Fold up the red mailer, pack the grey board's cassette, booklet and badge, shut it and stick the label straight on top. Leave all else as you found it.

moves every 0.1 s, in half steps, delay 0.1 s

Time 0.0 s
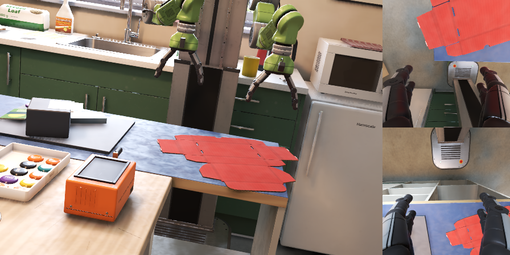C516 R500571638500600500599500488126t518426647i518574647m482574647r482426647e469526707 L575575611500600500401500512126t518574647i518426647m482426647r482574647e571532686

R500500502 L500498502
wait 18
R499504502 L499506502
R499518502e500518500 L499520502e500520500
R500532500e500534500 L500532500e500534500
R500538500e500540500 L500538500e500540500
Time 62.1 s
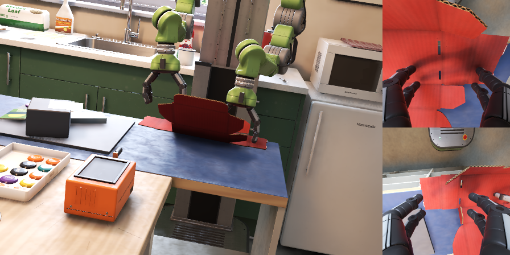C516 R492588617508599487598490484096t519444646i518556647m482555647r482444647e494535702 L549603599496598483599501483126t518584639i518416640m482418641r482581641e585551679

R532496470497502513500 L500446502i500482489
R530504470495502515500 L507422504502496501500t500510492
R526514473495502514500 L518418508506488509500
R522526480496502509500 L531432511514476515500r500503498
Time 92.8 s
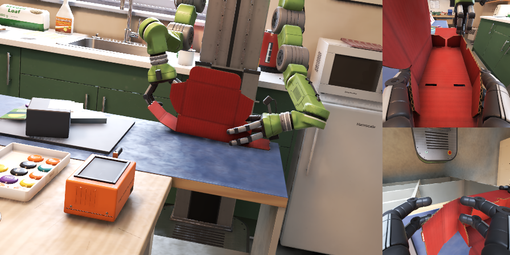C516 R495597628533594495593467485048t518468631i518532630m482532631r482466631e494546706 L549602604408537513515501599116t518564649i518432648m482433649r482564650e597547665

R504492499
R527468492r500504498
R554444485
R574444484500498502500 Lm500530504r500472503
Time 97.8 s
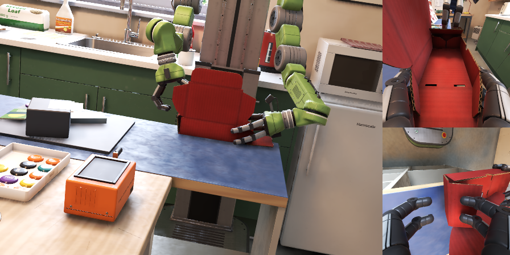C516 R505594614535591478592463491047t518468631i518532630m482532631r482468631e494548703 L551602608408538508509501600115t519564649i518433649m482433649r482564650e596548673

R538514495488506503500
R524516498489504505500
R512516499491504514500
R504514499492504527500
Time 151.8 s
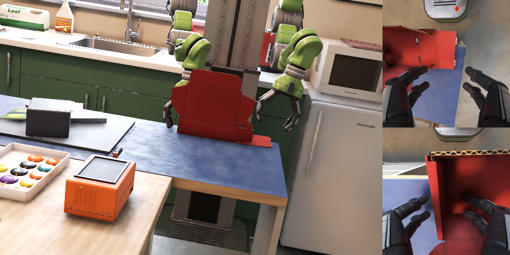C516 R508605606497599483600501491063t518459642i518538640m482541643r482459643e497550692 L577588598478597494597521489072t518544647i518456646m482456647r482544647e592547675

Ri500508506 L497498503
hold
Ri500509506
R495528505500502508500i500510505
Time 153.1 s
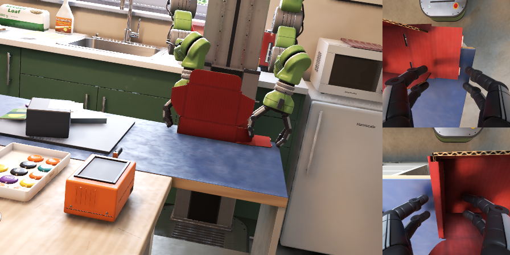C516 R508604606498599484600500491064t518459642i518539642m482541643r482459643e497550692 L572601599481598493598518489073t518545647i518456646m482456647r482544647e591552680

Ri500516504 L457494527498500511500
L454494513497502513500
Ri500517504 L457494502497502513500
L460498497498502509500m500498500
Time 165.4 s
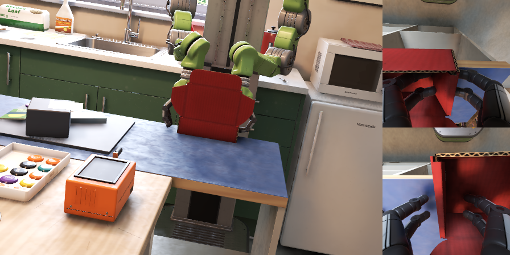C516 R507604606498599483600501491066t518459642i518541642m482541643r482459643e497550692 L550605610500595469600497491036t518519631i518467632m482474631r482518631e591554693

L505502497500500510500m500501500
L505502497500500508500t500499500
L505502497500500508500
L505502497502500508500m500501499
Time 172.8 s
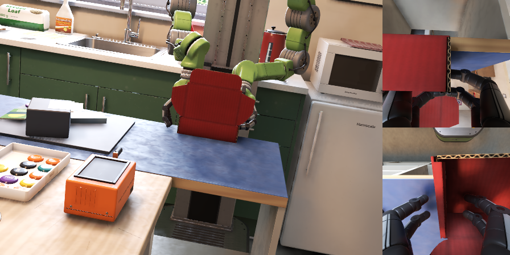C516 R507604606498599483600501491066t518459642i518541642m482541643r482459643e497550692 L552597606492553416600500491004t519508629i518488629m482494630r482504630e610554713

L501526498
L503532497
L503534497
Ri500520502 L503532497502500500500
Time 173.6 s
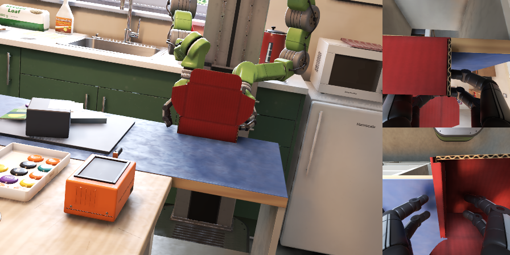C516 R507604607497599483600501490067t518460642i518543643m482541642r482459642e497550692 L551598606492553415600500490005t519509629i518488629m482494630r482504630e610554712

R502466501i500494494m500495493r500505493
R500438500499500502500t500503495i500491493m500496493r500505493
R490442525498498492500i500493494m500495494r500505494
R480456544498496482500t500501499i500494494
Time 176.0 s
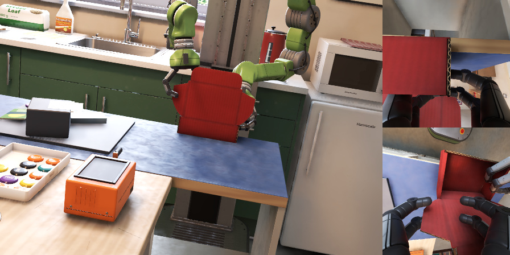C516 R508580604518596479598483504048t518468631i518532630m482531630r482467631e495546689 L551598606492553415600500490005t519509629i518488629m482494630r482504630e610554713

R510500506502538500500
R512500505500538500500r500502500
R516502506500538500500m500501501r500502499
R525502508502534500500r500502499
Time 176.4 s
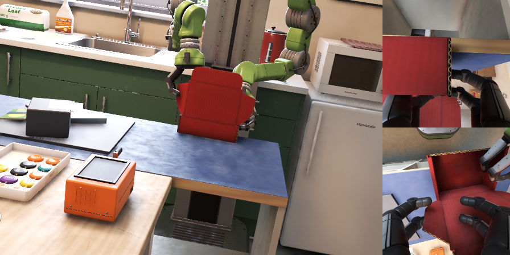C516 R511580606511596475596483476048t518468631i518532630m482531630r482468631e496547692 L551598606491553415600501490005t519509629i518488629m482494630r482504630e610554713

R534504506502520500500
R542508502500504500500
R542514496500484500500
R536520487500470500500r500503500
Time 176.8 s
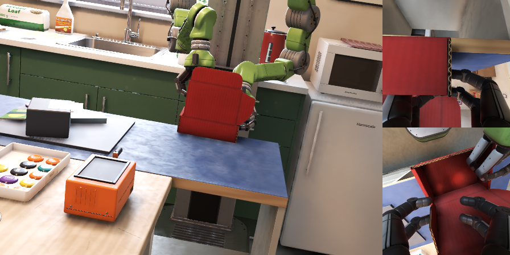C516 R519581607510596475595483472048t518468631i518532630m482532631r482467630e497548693 L551598606491553415600501490005t519509629i518488629m482494630r482504630e610554713

R527520477501464498500r500504500
R519518467500464498500
R509518453500478500500
R501516446
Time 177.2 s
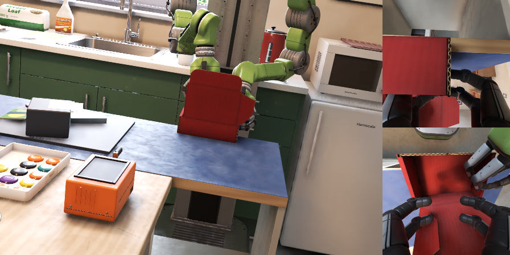C516 R523585601515596478598483495048t518468631i518532630m482532631r482469630e499548686 L551598606492553415600501490004t519509628i518488629m482494630r482504630e610554712

R499510461r500502500
R500498482
R498468492r500500501e502482491 Le498502500
R495436495501500504500r500499501
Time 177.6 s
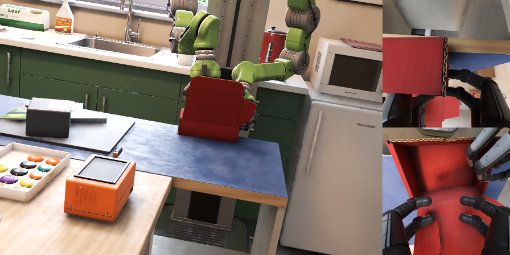C516 R523583596515596478598483495048t518468631i518532630m482532631r482471630e499546682 L551598605492553415600501491004t519509628i518488629m482494630r482504630e610554712

R494422508502502508500
R498426525500502508500r500498500
R501442547500502510500
R500466562503502512500
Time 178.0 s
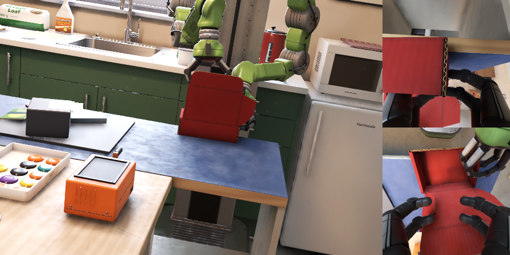C516 R522568602509597478599489493048t518468631i518532630m482532631r482469631e500540683 L551598605492553415600501491005t519509628i518488629m482494630r482504630e610554712

R493512557503502512500
R484554545503502512500
R478572536502502510500
R475572533502502508500
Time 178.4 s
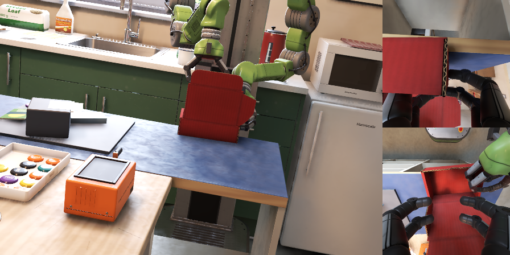C516 R519576613501598478600497492048t518468631i518532630m482532631r482469631e498544694 L551598605492553415600501491004t519509628i518488629m482494630r482504630e610554712

R466560521501502506500
R455548509
R451542502
R453540501
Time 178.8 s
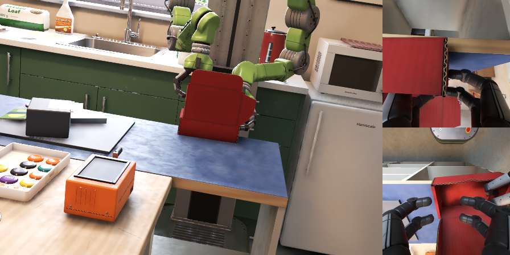C516 R511587617498598479600500491048t518468631i518532630m482532631r482469631e496548701 L551598605492553415600501491004t519509628i518488629m482494630r482504630e610554712

R471524499
R491508498
hold
hold
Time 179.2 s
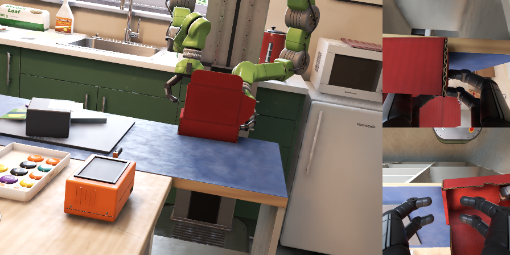C516 R507590617498598479600500491048t518468631i518532630m482532631r482469631e495549703 L551598605492553415600501491004t519509628i518488629m482494630r482504630e610554712

hold
hold
R499502494
R500504492
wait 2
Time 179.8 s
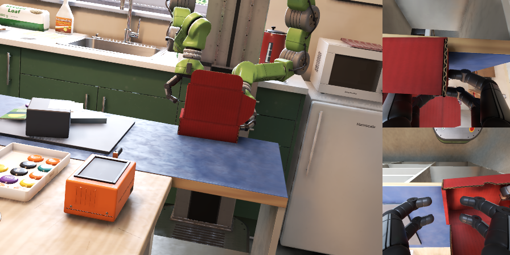C516 R507590617498598479600500491048t518468631i518532630m482532631r482469631e495549702 L551598605492553415600501491004t519509628i518488629m482494630r482504630e610554712

R499506494500498500500
R496530484500492500500t500504500i500495500m500495499r500505500
R494556475502488500500
R495566481502492500500t500504500i500495500m500496500r500505500
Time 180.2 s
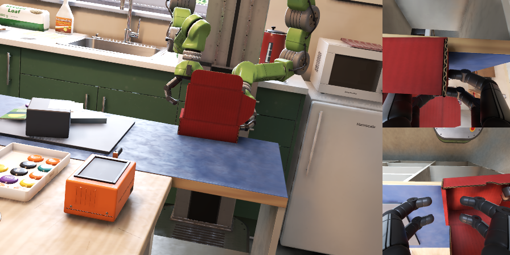C516 R506594615499598479600500495044t518470631i518530630m482530631r482470631e495550701 L551598605492553415600501491004t519509628i518488629m482494630r482504630e610554712

R498560492500496500500t500505500i500495500m500495500r500505500
R500536498t500505500i500495500m500495500r500505500
R501514498i500495500m500495500r500505500
Ri500495500m500495500r500505500
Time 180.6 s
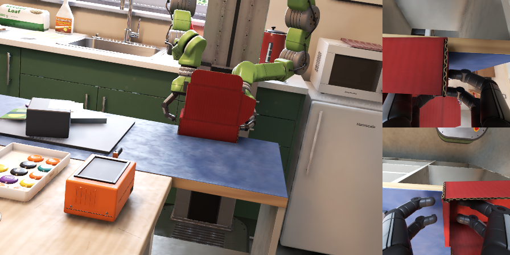C516 R506604613500598480600500498033t518475631i518524630m482525630r482476630e495552701 L551598605492553415600501491004t519509628i518488629m482494630r482504630e610554712

Rt500502500i500495500m500495500r500505500
Rt500503500i500495500m500495500r500505500
Rt500503500i500495500m500495500r500505500
Rt500504500i500495500m500495500r500505500
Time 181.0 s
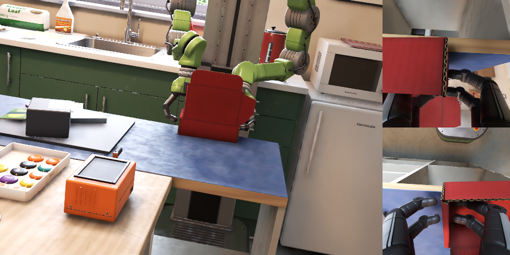C516 R506604613500598479600500498024t518478631i518518630m482519630r482482630e495552701 L551598605492553415600501491004t519509628i518488629m482494630r482504630e610554712

Rt500504500i500495500m500495500r500505500
Rt500504500i500495500m500495500r500505500
Rt500504500i500495500m500495500r500505500
Rt500504500i500495500m500495500r500505500
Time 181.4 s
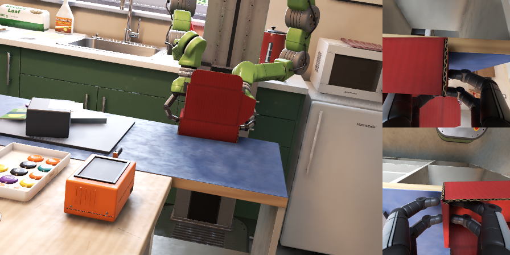C516 R506604613500598479600500498014t518483631i518513630m482513631r482487631e495552701 L551598605492553415600501491004t519509628i518488629m482494630r482504630e610554712

Rt500505500i500501500m500495500r500499500
Rt500505500i500501500m500500499r500499500
Rt500505500m500501500
Rt500500499i500499499m500498499r500502499
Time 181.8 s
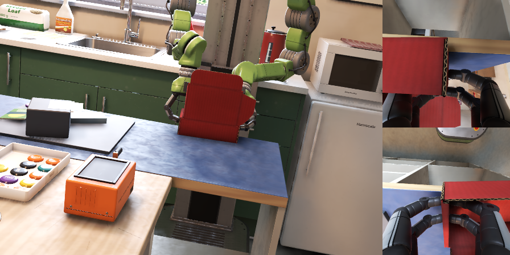C516 R506604613499598479600500498008t518488631i518513631m482512631r482487631e495552701 L551598605492553415600501491004t519509628i518488629m482494630r482504630e610554712

Rt500504496i500491495m500490495r500509495
Rt500508493i500484490m500482489r500516490
Rt500512492i500480487m500479486r500520487
Ri500483489r500519488
Rm500481487
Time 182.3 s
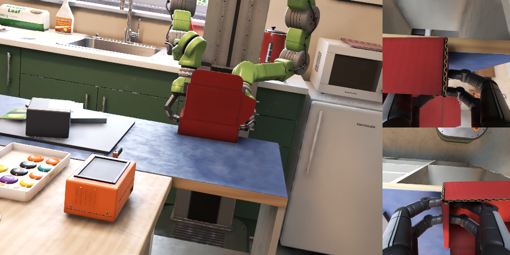C516 R506604613500598479600500498004t518490629i518510629m482510630r482489630e495552701 L551598605492553415600501491004t519509628i518488629m482494630r482504630e610554712

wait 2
L504524499501494498500t500491495i500515492m500516490r500484490
L503520497501488498500t500501500i500501500m500501500r500499500
L503516497501490498500i500499500m500499500r500501500
L503514497t500502500m500499500r500501500
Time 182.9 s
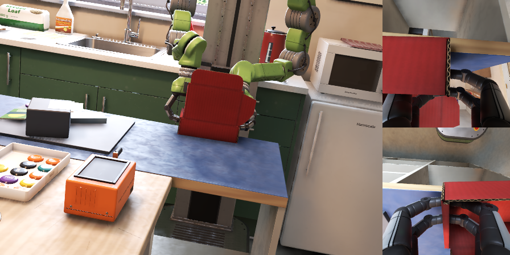C516 R506604613500598479600500498004t518490629i518510629m482510630r482489630e495552701 L551598605497553415600501497006t519510629i518487629m482493630r482505630e609555710

L503510497t500502500i500498500m500498500r500502500
L504504499t500503500i500498500m500497501r500502501
L502498500t500509501i500491501m500487502r500512501
L502488500502500500500t500514502i500483501m500478502r500517501
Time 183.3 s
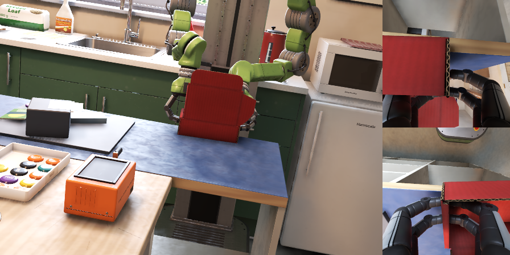C516 R506605613500598479600500498004t518489629i518510629m482510630r482489630e495552701 L552598605497554416600500497014t519514629i518484630m482491629r482509630e609555710

L501476498512500499500t500518502i500478503m500471500r500522500
L501468496525500500500t500514502i500485504m500481500r500517501
L499462496533500498500i500495501m500492500r500511500
L499458496534502498500i500502498m500501500
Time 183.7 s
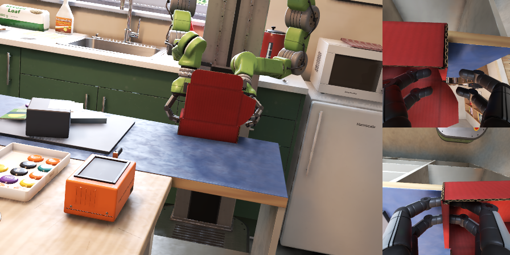C516 R506604613500598479600500498004t518490629i518510629m482510630r482489630e495552701 L552592604498566425600500497051t519532631i518465633m482466630r482530631e605554709

L505468495533510498500
L511480493529518501500t499499499m500502500
L515486492527520502500
L517486492525522500500
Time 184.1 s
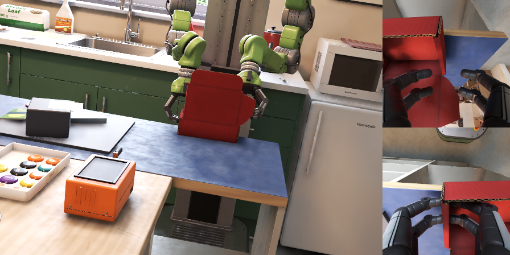C516 R506605613500598480600500498004t518490629i518510629m482510630r482489630e495552701 L554587603490581442599502486047t518532631i518468631m482468630r482532631e598553704

L515486492525522500500
L515486492525522502500
L515486492527522502500
L515486492527522500500
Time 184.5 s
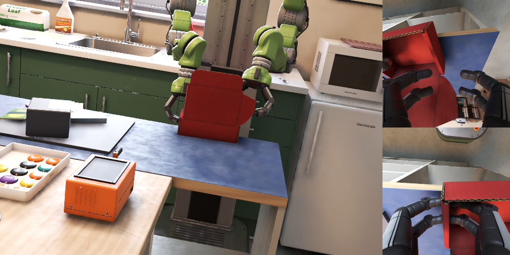C516 R506605613500598480600500498004t518490629i518510629m482510630r482489630e495552701 L557585602481590461595507470047t518531631i518468630m482468630r482532631e593552696

L515488492525522500500
L515488492525522500500
L515486492525522500500
L514486488525522500500
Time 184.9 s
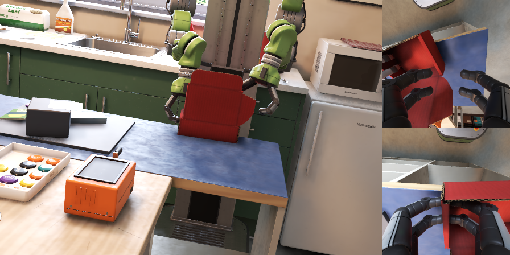C516 R506605613500598480600500498004t518490629i518510629m482510630r482489630e495552701 L560582600476595482589514456047t518531631i518468630m482468630r482532631e590548683

Re500498500 L506494472515528501500e491486430
L493500461504532501500
L467502475502520500500
L450498496500504498500
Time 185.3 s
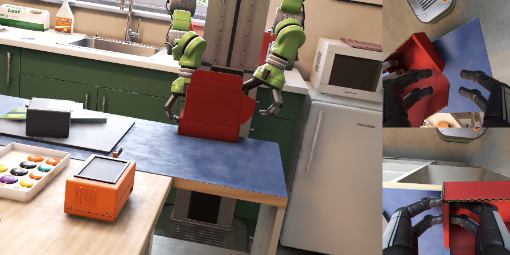C516 R506605613500598480600500498004t518490629i518510629m482510630r482489630e495552701 L558582594473596494579518441047t518531631i518468630m482468630r482532631e588545670

L457498510498484499500
L474496519498468500500
L486496518500462500500
L489498515500462500500
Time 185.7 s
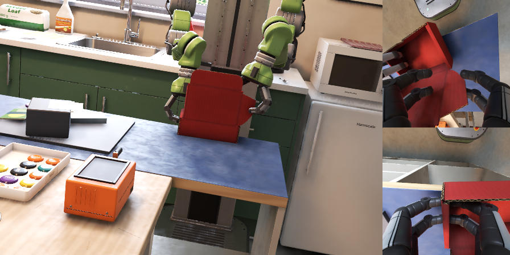C516 R506605613500598479600500498004t518490629i518510629m482510630r482489630e495552702 L551581597476596488589517457047t518531631i518468630m482468630r482532631e586546674

L491498513500462502500
L490498511500462502500
L490498511500462500500
L489498513500464500500
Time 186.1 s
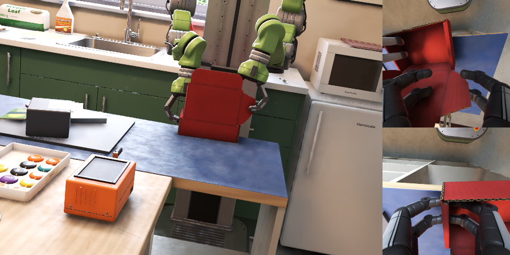C516 R506605613500598480600500498004t518489629i518510629m482510630r482489630e495552702 L549581599480596482597517485047t518531631i518468630m482468630r482533631e586546678

L489498513500462500500
Rt500511494i500483490m500480487r500519487 L489498513500462500500r500498500
L485498514500462500500m500499501
L477498514500466500500m500498501
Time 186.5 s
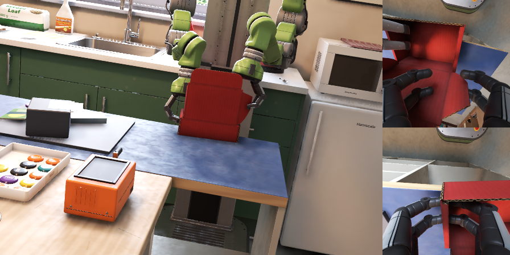C516 R506605613500598480600500498004t518489630i518509630m482510630r482489630e495552701 L546581601486596477598517513047t518532631i518468630m482470630r482532631e586546681

L466502514500480500500
L458506514500496500500
L456512506500516500500r500498500
L462516497500530500500
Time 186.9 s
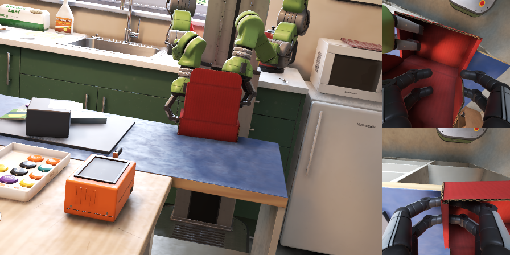C516 R506604613500598480600500498004t518489630i518510630m482509630r482489630e495552701 L539582603487596477597517517047t518531631i518468630m482468631r482533631e584546681

L470516485500536502500
L477516475500536502500r500496499
L486514460500522500500
L493512452498508500500m500500499r500496499
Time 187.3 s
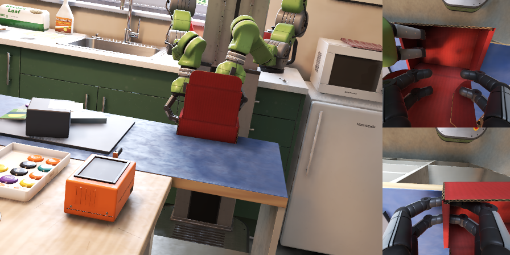C516 R506604613500598480600500497004t518490630i518510630m482509630r482488630e495552701 L533586597483597481598517494047t518531631i518468630m482468631r482532630e581545674

L496508468r500497500
L501498487r500499501
L503466495500500498500r500500502
L504432499499500496500r500501502e490482484
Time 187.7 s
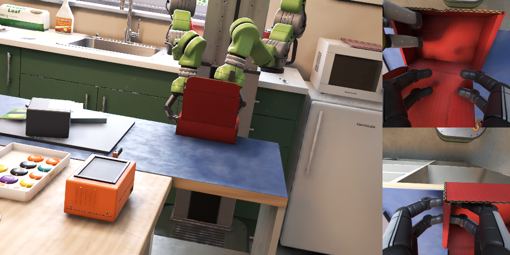C516 R506604612500598480600500496005t518490630i518511630m482508630r482488630e495552701 L533584593483596480598516494047t518531631i518468630m482468630r482529630e579544670

L505418511499498494500r500501501e490480486
Ri500482488r500521485 L507422529500498492500r500501501
L508438551502498489500r500501500
R501500504 L505456565501498487500r500501500
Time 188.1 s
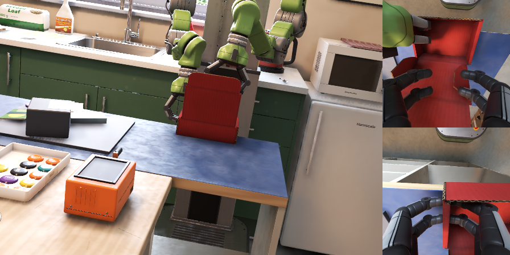C516 R506604613500598480600500497004t518490630i518510630m482509630r482488630e495552701 L534568598488597479599511495047t518531631i518468630m482468630r482531631e578540671

L504476544
L502492518
L501500504501500498500
Lr500500499
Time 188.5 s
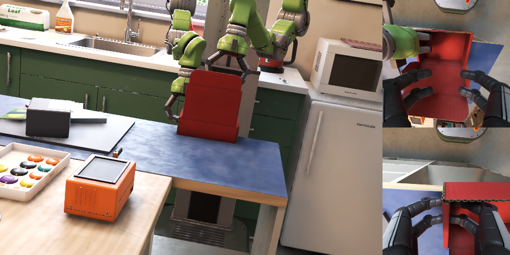C516 R506604613500598480600500498004t518490630i518510630m482509630r482488630e495552701 L535566604492598479600507495047t518531631i518468630m482468630r482531631e578538674

hold
hold
hold
R487500480e502486483 L541504509502502501500
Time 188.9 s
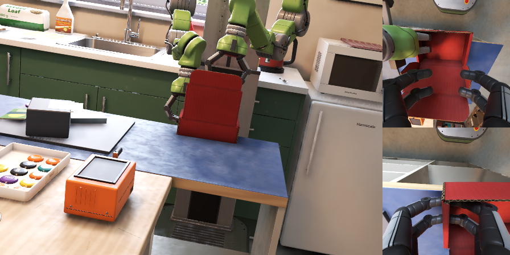C516 R506604613500598480600500498004t518490630i518510630m482509630r482488630e495552701 L535566604492598480600507495047t518531631i518468630m482468630r482531630e578538674

R474500459500502500500e501484463 L582512515504502501500
R466500444500504500500e502490448 L601516517506504501500
R463500439498504500500e499496443 L605518516508504498500
R460500436498504500500e496492439 L607516515508504498500
